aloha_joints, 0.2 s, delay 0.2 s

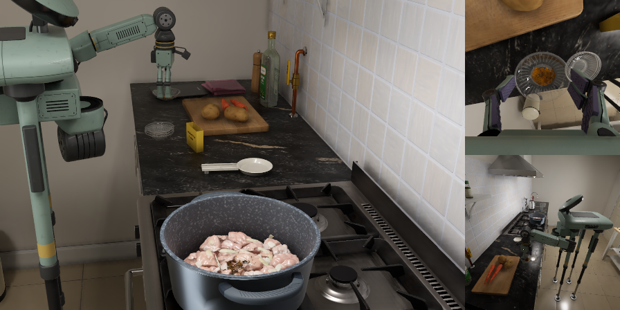R joints -100 112 69 96 65 107 16, 542 340 131, 0 1 -100, -34 -94 -1, 94. Torso joints 598. Base. Camera 144 -1512 693, 30 87 -39, 95 -32 2
[-1.750, 1.955, 1.205, 1.679, 1.136, 1.863, 0.285, 0.78, 0.598, 0.000, 0.000, 0.000]

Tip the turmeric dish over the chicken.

[-1.634, 1.953, 1.095, 1.811, 1.057, 1.901, -0.006, 0.74, 0.599, 0.000, 0.000, 0.000]
